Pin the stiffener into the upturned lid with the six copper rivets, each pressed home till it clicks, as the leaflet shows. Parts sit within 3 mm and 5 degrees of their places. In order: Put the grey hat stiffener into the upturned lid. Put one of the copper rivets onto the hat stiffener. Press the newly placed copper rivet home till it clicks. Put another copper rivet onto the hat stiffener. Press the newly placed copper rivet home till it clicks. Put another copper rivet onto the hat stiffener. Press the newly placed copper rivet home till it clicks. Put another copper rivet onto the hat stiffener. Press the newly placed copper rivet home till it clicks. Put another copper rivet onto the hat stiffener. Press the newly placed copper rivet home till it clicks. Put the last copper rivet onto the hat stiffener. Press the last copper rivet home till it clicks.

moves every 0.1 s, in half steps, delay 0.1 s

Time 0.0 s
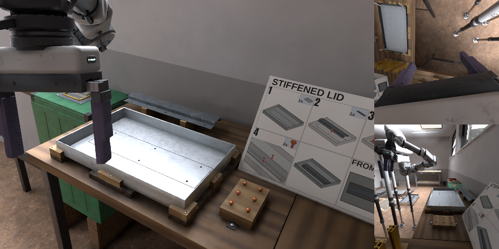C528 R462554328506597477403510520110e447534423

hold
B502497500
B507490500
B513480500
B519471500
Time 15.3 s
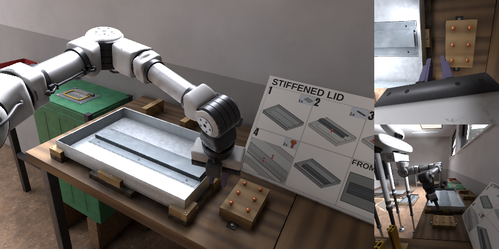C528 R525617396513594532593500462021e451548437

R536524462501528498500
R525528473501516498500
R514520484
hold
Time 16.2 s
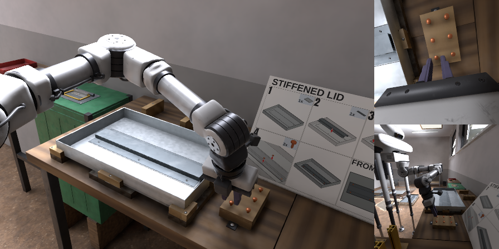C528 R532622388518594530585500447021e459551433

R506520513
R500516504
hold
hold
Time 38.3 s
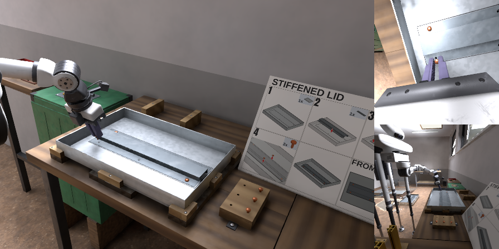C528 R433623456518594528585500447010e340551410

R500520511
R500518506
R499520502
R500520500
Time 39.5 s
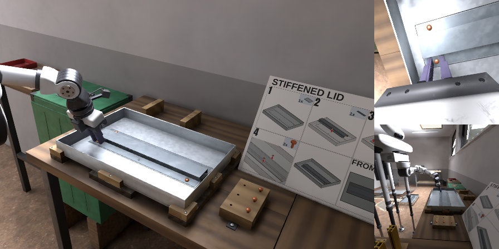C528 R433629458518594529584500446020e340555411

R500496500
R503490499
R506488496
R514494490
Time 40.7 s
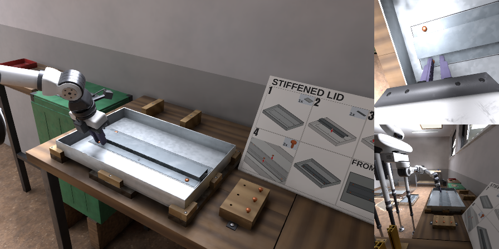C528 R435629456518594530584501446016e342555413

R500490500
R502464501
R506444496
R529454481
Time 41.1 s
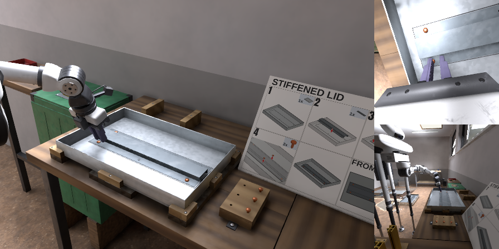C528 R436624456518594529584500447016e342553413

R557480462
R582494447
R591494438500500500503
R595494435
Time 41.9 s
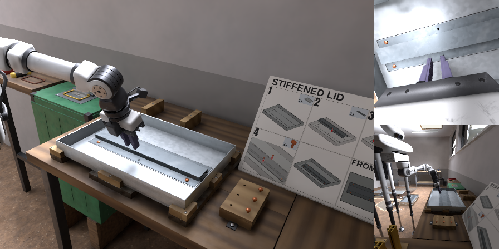C528 R466618436518594529585500447019e366550434

R595494435
R595494435
R595496435
R595496435
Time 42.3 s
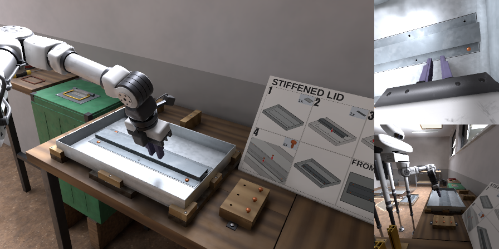C528 R486617423518594529585500447019e392551444

R595494435501500498500
R595494435
R595494435
R595498435
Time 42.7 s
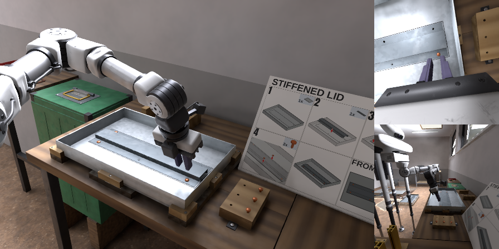C528 R505616410519594530585500447019e419551446

R595500435
R593504434
R593508434
R592514436
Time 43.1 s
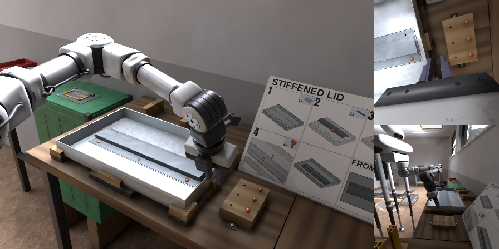C528 R524616397519594530585500447019e444552440

R589518439503500499500
R572526450
R552530464
R523530483
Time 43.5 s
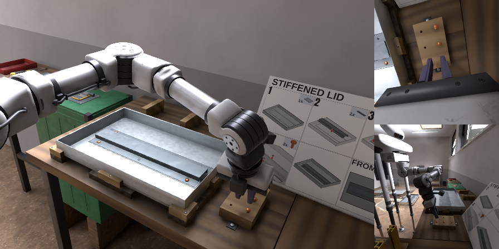C528 R540620386518593531585501447019e464555430

R505526493
R496520499
R496514500
R497508501
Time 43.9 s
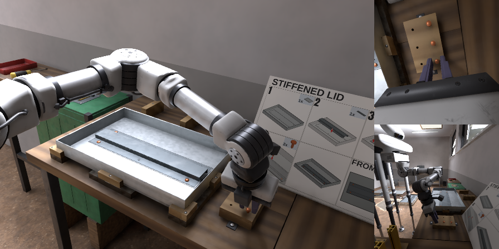C528 R542625385519593531585500447019e467558428

hold
hold
hold
hold
R500500500500500500481
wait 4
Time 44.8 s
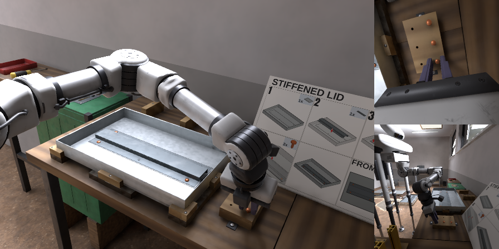C528 R542626385519593531585500447015e467558428

hold
hold
hold
R500488500
R499474504
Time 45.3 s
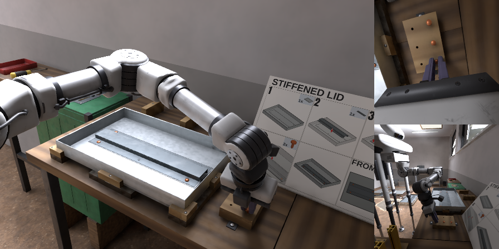C528 R542626385519593531585500447009e467558428

R490460522
R477458545
R463462570
R453470585
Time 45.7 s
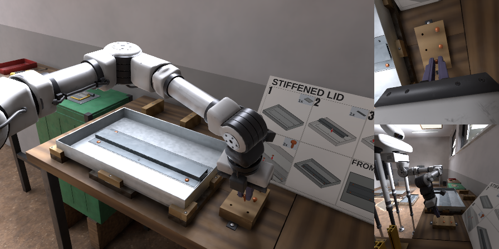C528 R539618390519593530584500447009e463555431

R449474592
R449478592
R448486594
R449496596
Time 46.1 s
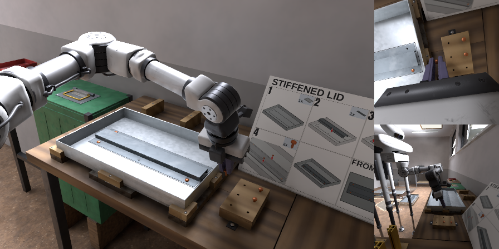C528 R528613408519593530584500447009e446551440

R450512593
R453524585
R464538561
R476544540
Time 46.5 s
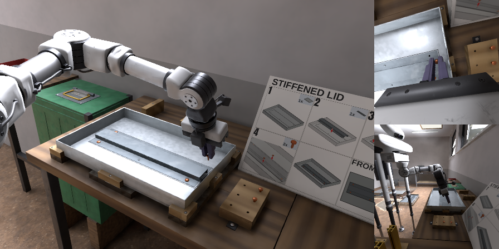C528 R518616426519593530585500447009e428552445

R487538517
R493524506
R498510499
hold
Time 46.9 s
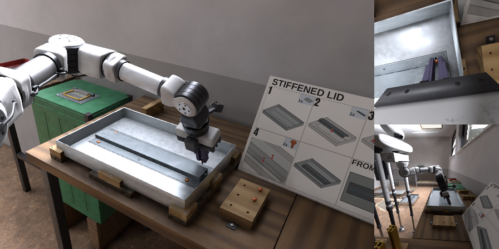C528 R516623429519593530585500447009e423555446

hold
hold
R497508507
R498514512
R498520512
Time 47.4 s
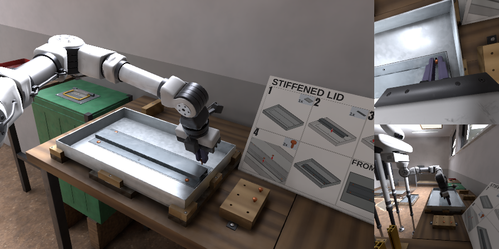C528 R516624430519593531585500447009e423555446

R499518504
R500520500
R500520500
R500514500
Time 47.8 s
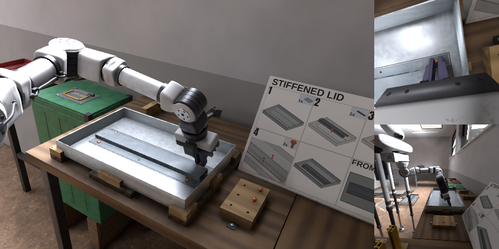C528 R516628431519593531585500447009e423558446

R500506500
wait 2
R500500500499500502510
R500500500499500502506
hold
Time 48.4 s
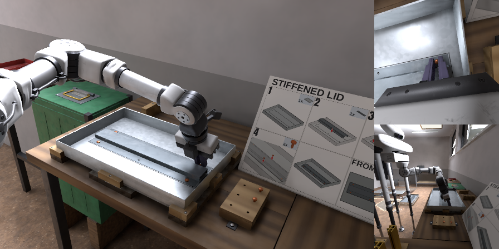C528 R516629431519593530585500447010e423558446

hold
R500496500
R503490499
R506490496
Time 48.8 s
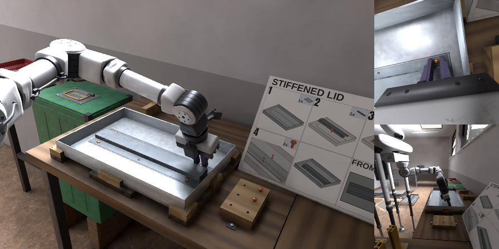C528 R516629431519593530585501447016e423558446

R514496490
R515506489
R511514493
R504520500
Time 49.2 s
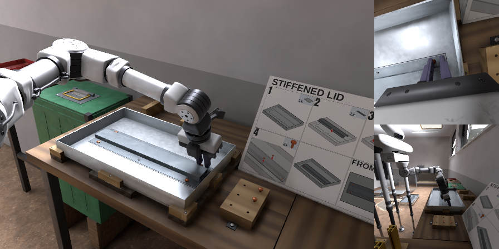C528 R518628430519593530585500447016e426558446

R501530503
R503532503
R503532503498500499500
hold
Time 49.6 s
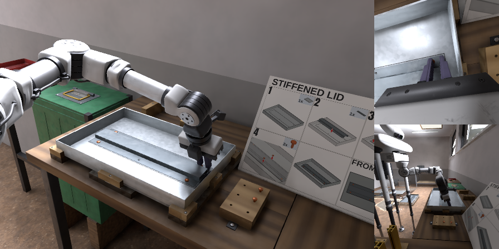C528 R518628429519593531585501447016e427559445

hold
R502512501
R500492500
R500466500
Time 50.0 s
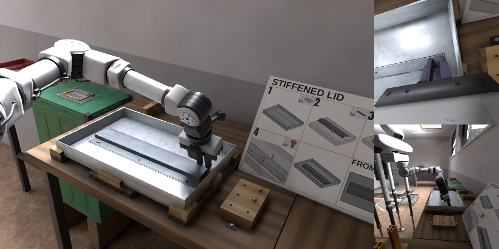C528 R518628429518593531585501447016e427558445

R503442497499500497505
R519438477
R540452455
R559472433497500501500
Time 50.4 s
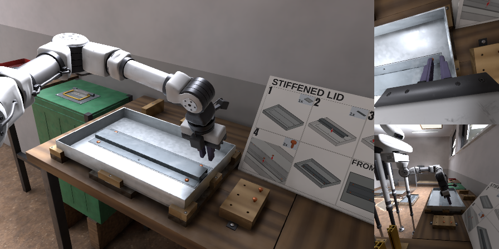C528 R520618427519593530585500447016e427554445

R569490419
R573504414
R573510414
R573514414
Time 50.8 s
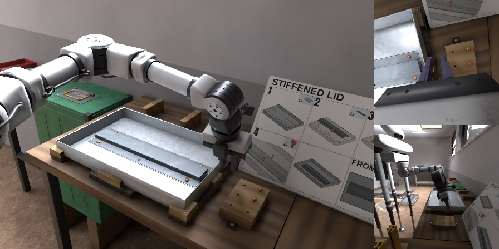C528 R534616411518594529585500447021e445553440

R569518419
R557524434
R541530453
R520530475
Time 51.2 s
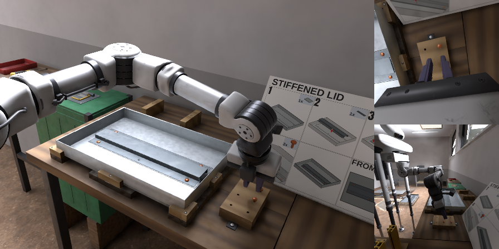C528 R547620396518594530585500447021e463556431

R503526491
R494520498
R494514498
R496508499499500502500
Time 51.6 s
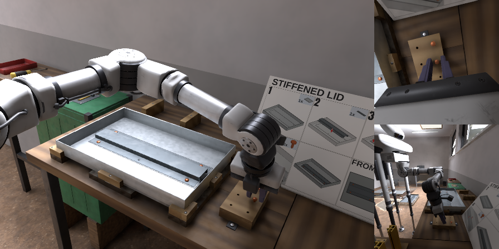C528 R548625394519594529585500447021e466558429

hold
hold
hold
R500500500500500500479
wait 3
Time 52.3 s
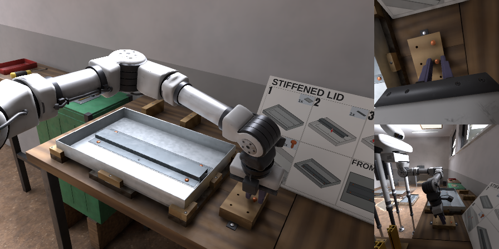C528 R548626394518594529585500447021e466559429

hold
hold
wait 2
R500488500
R497474503
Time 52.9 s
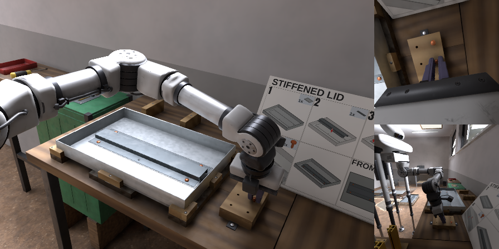C528 R548626394518594529585500447010e466559429

R478462513
R457456524
R432458539
R415466545
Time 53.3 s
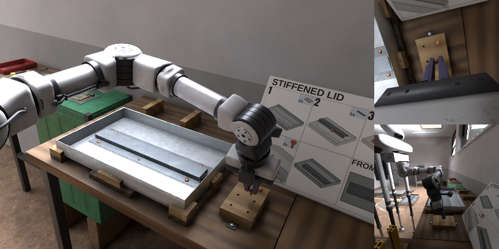C528 R544619396518594529585500447010e462555432

R406474550
R404482552
R403490553500500500500
R404496552
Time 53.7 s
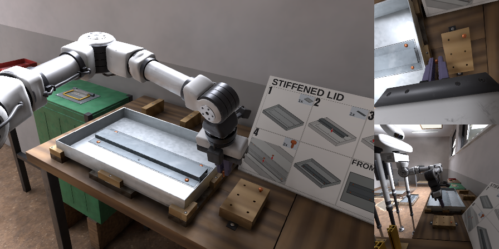C528 R526614406518594529585500447010e443551441

R404504552
R404508552
R403512553
R404512552
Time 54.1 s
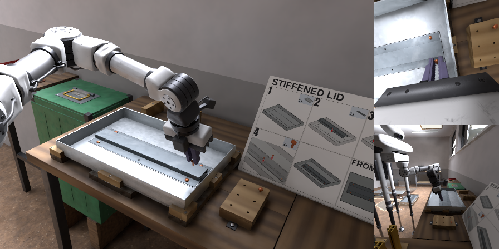C528 R506614416519594529585500447010e420550446

R404512552
R404512552
R404512552
R407514549
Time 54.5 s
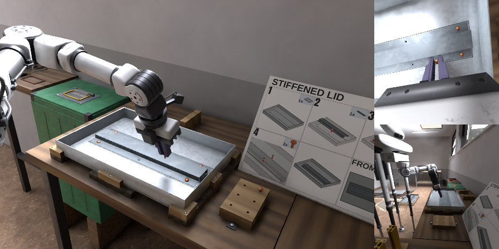C528 R487616426518594529585500447010e394551444

R425520540
R446528529
R471526515
R488520504
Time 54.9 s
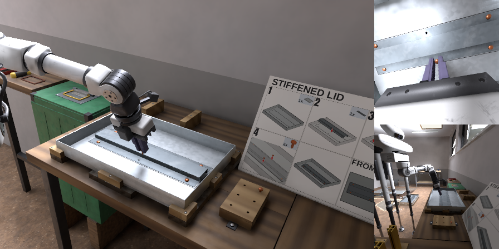C528 R471620434518594529585500447010e375552438

R496510499
hold
R500502500
hold
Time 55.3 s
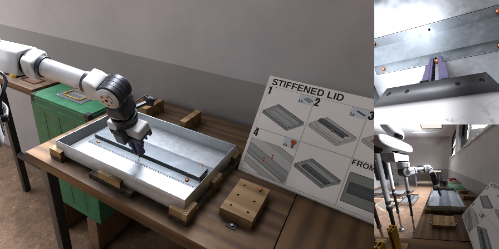C528 R469623434518594529585500447010e373553438

hold
R498506506
R496514511
R498518512
R500518506
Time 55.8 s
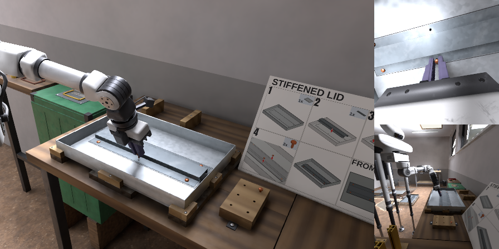C528 R469625436518594529585500447010e372554437

R500520500
R500520500
R500514500
hold
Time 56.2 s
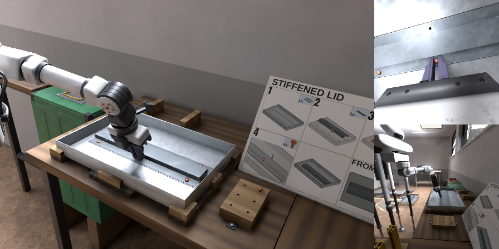C528 R469629436518594529585500447010e372556438

hold
hold
R500500500500500500510
R500500500500500500507
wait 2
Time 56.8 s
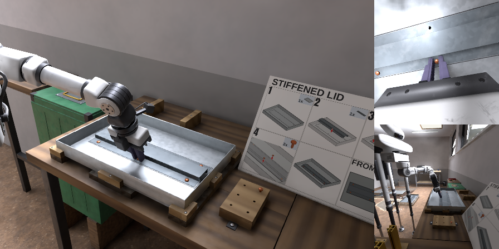C528 R469629436518594529585500447019e372557438

R500496500
R501490498
R506488496
R514494490
